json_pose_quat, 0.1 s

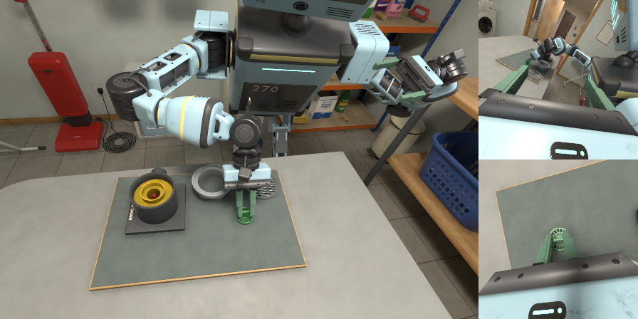R 569 -146 43, 49 4 -87, 9 -100 0, 19. L 311 242 279, 27 -96 -7, -93 -28 26, 110. Base. Camera 893 -223 590, -67 9 -73, 5 100 8
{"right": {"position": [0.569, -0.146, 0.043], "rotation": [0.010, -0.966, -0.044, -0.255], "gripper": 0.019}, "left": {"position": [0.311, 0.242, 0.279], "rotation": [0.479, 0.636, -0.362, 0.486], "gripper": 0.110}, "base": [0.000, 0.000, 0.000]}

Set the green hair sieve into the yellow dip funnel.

{"right": {"position": [0.569, -0.146, 0.056], "gripper": 0.000}}
